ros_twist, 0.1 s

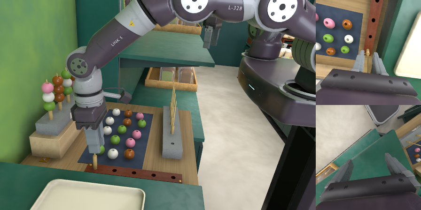R 220 -404 259, 0 0 -100, 43 90 0, 94. L 565 217 72, -11 0 -99, 0 100 0, 26. Base. Camera 393 740 450, 3 -91 -42, -99 -8 9

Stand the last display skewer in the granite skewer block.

right_twist: {linear: {x: 0.000, y: 0.000, z: 0.000}, angular: {x: 0.00, y: 0.00, z: 0.00}}
right_gripper: {position: 0.094}
left_twist: {linear: {x: 0.000, y: 0.000, z: 0.000}, angular: {x: 0.00, y: 0.00, z: 0.00}}
left_gripper: {position: 0.026}
cmd_vel: {linear: {x: 0.000, y: 0.000}, angular: {z: 0.00}}
